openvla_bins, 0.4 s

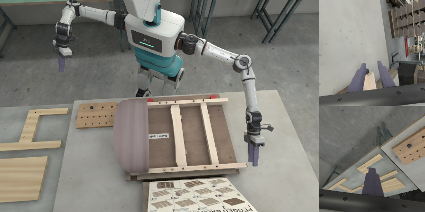R -606 -225 1099, -36 71 60, 68 64 -35, 0. L 523 313 994, 7 98 18, 1 18 -98, 36. Base. Camera 1911, 0 -48 -88

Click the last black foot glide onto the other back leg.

128 128 128 128 128 128 1 77 67 66 89 175 158 72 128 128 128
